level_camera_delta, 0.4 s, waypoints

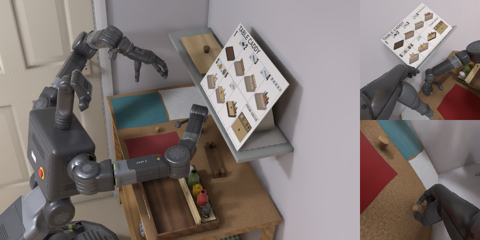R 127 1435 1650, 33 94 10, -29 0 96, 8, tips 16 30 124, 17 62 125, 6 45 62, -10 42 56, -22 42 51. L -93 1075 1544, 26 97 -3, -96 26 10, 96, tips 15 12 123, 21 -106 124, 4 -106 125, -13 -107 122, -28 -104 102. Base. Camera 1468, 1 64 77, 100 -2 0

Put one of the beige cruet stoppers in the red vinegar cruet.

R470433353500500500492t504522493i502479491m500500500r500501500l500500500 L500500499 B500500500
